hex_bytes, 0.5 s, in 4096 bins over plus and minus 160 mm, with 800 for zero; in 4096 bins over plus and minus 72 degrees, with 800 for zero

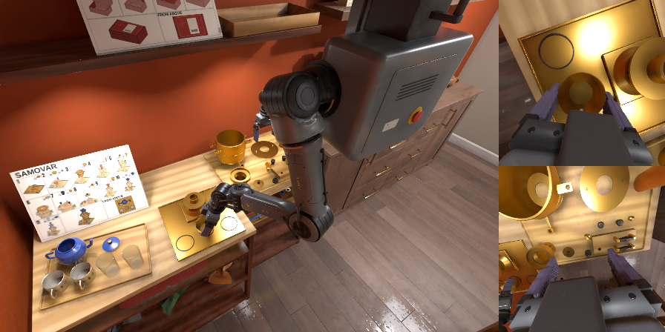R 97 720 1013, 0 100 0, 86 0 51, 94. L -157 903 628, -38 93 1, 2 0 100, 81. Base. Camera 1732, 2 67 74, 100 -3 0

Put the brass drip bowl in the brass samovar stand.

8008008008008008000007DC80487880080080038C800800800
